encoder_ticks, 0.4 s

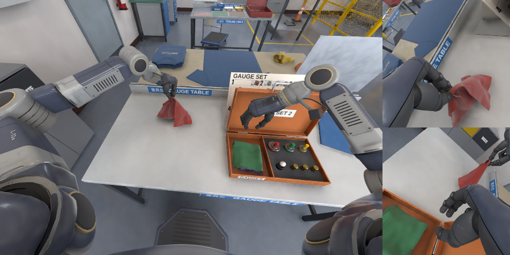R joints 57 75 -68 88 106 -90 -56, 459 -207 188, 0 0 -100, 4 100 0, 26, tips 15 26 124, 24 67 125, 6 67 125, -10 40 66, -21 39 60. L joints 42 91 -84 83 84 -60 9, 593 143 199, 1 1 -100, -84 55 0, 0, tips 12 -42 124, 20 -52 126, 6 -47 124, -10 -43 56, -22 -42 51. Torso joints 550. Base. Head 5 52. Camera 109 6 604, 61 5 -79, 9 -100 0
2692,2905,1270,3054,3250,1020,1413,26,15,26,124,24,67,125,6,67,125,-10,40,66,-21,39,60,2530,3085,1096,2992,3009,1371,2147,0,12,-42,124,20,-52,126,6,-47,124,-10,-43,56,-22,-42,51,550,0,0,2048,2105,2640

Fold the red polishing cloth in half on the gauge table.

2693,2901,1267,3055,3247,1023,1411,26,15,26,124,23,68,125,6,67,125,-10,41,66,-22,40,59,2572,3124,1143,3056,3061,1323,2134,0,18,-67,112,20,-36,119,5,-37,118,-11,-43,56,-21,-42,50,552,0,0,2048,2105,2640
